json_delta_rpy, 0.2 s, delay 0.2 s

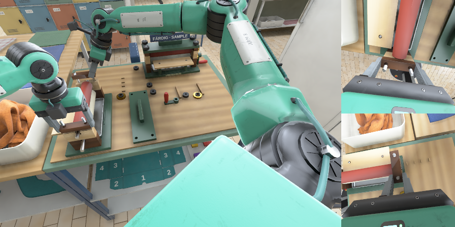R 736 -223 158, 25 43 -87, 86 -51 0, 23. L 540 -66 138, 0 0 -100, -51 -86 0, 84. Base. Head -44 47. Camera 114 -56 533, 49 -47 -74, -69 -72 0

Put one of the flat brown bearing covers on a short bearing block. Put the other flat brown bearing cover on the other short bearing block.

{"right": {"position": {"x": -0.1, "y": 0.6, "z": -4.8}, "grip": 0.00}, "left": {"grip": 0.68}}
